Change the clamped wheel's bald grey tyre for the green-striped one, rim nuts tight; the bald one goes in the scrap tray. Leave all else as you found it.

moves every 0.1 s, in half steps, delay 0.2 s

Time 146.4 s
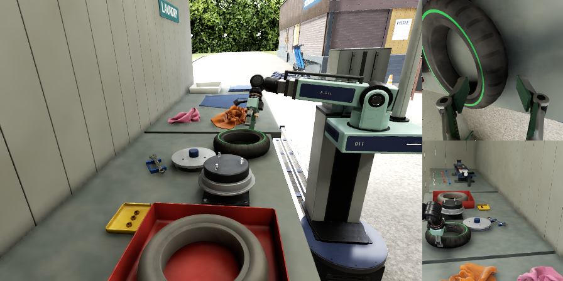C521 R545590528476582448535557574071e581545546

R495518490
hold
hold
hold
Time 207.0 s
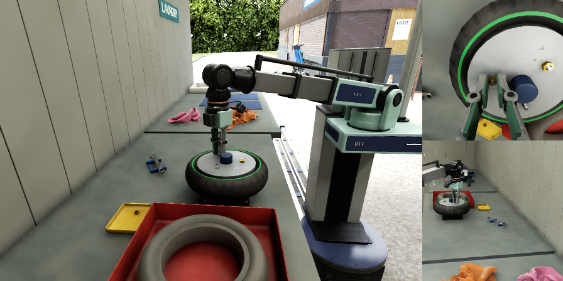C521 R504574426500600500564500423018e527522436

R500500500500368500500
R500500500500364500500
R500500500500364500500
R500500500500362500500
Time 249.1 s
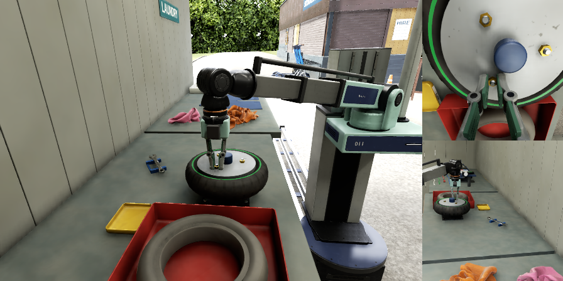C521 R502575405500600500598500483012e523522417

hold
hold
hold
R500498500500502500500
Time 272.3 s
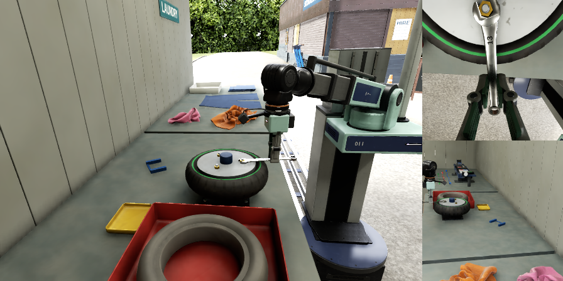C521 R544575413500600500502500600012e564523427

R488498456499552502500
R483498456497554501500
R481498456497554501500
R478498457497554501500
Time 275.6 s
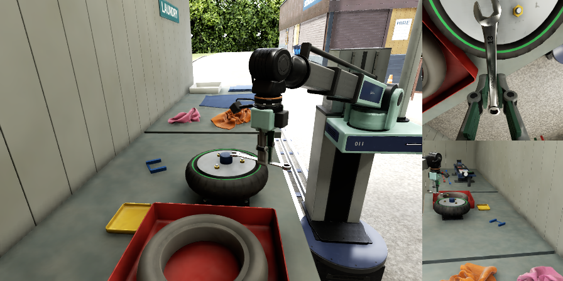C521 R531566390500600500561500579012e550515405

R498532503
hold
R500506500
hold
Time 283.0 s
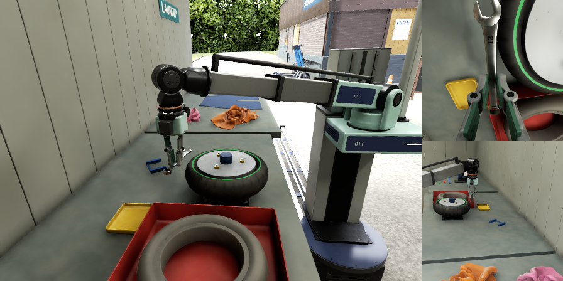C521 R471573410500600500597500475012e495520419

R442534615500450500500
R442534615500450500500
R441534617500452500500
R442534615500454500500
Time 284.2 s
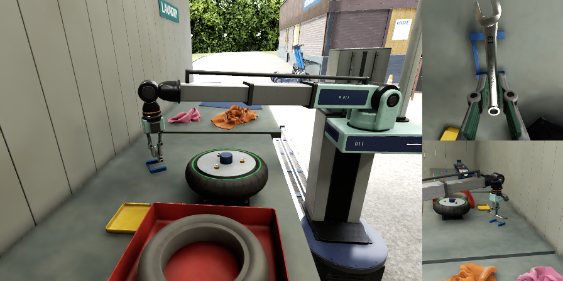C521 R447588459500600500591500540012e471533464

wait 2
R500520500
R500538500
R500552500
R500552500
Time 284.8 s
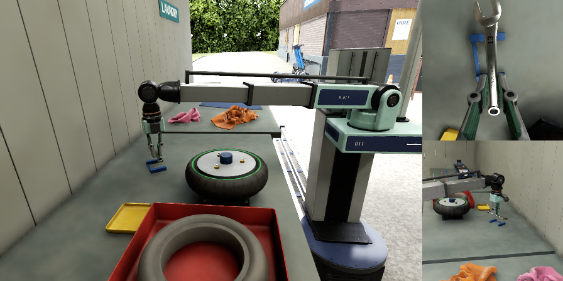C521 R447589459500600500591500540012e471534464

R500542500
R500532500
R500518500
hold
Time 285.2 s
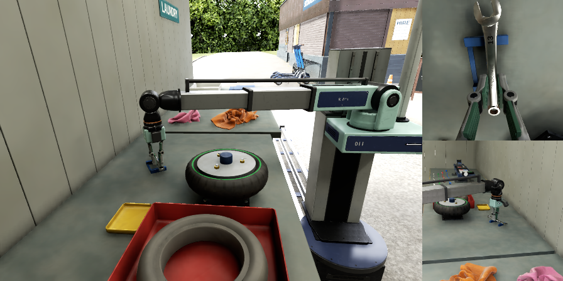C521 R447597459500600500591500540012e471541464

hold
R500502500500500500518
hold
hold
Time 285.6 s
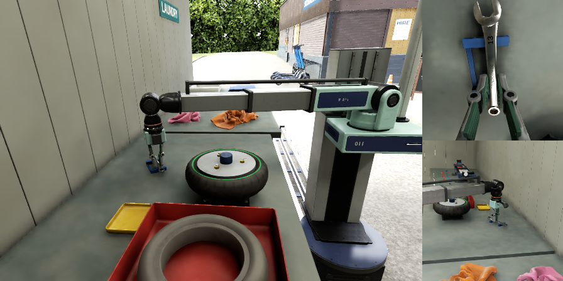C521 R447599459500600500591500540012e471543464

hold
R500498500
R501482498
R503462499499500502540
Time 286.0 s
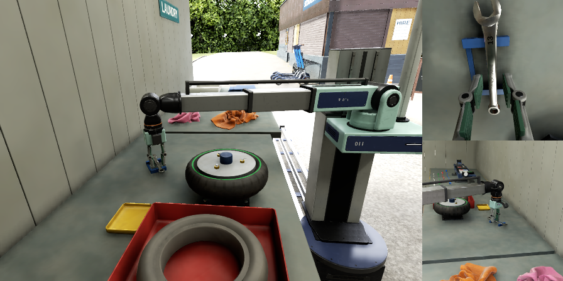C521 R447599459500600500591500540030e471543464

R509442501498500506500
R517432504497500515500
R524430506495500526500
R532430506493500533500
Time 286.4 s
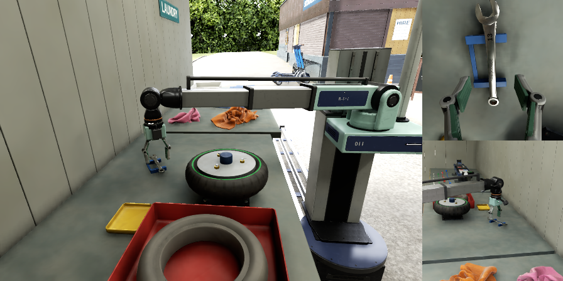C521 R447594459499600500591501540065e472539464

R534432506492500538500
R534434506493500541500
R533434507492500542500
R533434507492500542500
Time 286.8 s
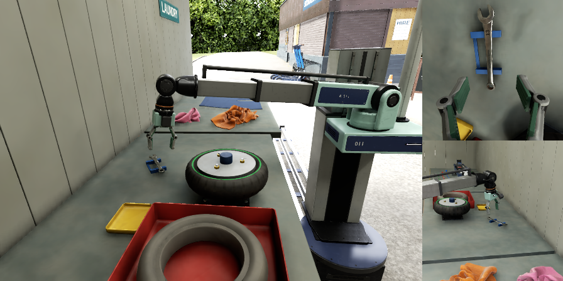C521 R452581460480598496589520540070e486530467

R533434507493500541500
R534438506494500534500
R524456504496500524500
hold
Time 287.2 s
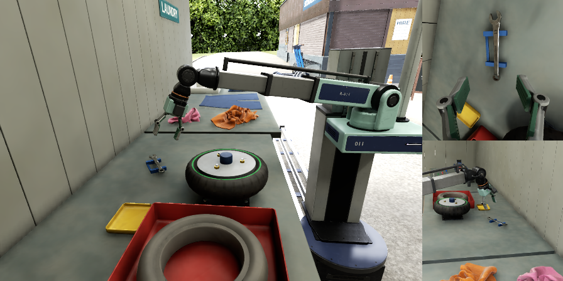C521 R458571461458590492582542539070e504524470

hold
hold
hold
hold
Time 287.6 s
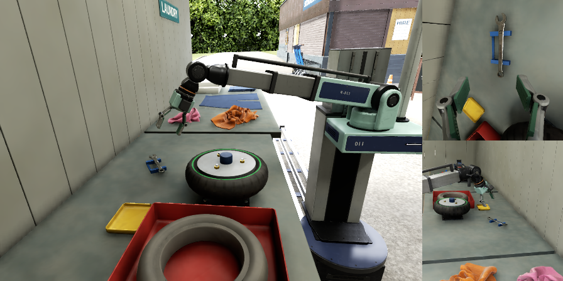C521 R460566462451587491579549538070e512522471

hold
hold
hold
hold
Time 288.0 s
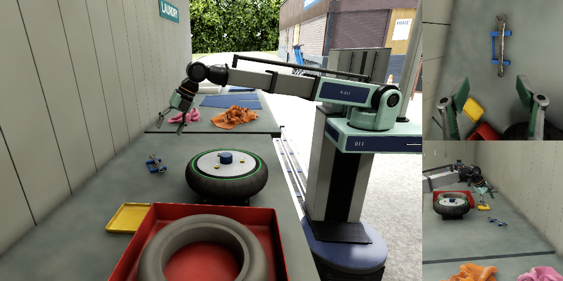C521 R460566462451587491579549538070e512522471

hold
hold
hold
hold
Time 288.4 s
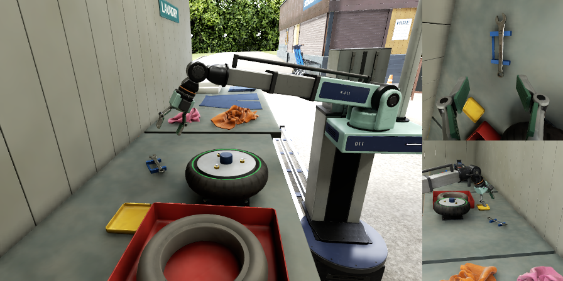C521 R460566462451587491579549538070e512522471

done
